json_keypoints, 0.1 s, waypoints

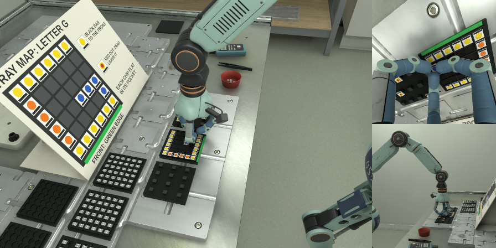R 508 -120 10, 0 0 -100, 97 25 0, 9, tips 0 -13 133, 11 6 133, -11 6 133. Base. Camera 508 445 606, 3 -71 -70, -100 1 -5
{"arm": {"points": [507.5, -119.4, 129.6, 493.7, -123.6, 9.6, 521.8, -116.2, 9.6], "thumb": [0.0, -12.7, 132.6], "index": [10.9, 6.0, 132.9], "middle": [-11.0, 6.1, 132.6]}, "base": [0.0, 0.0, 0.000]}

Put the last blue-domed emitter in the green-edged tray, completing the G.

{"arm": {"points": [506.9, -119.7, 127.5, 497.5, -122.7, 7.5, 516.9, -117.6, 7.5], "thumb": [0.0, -9.1, 130.6], "index": [6.0, 3.4, 129.6], "middle": [-6.0, 3.4, 129.2]}, "base": [0.4, 0.2, 0.000]}
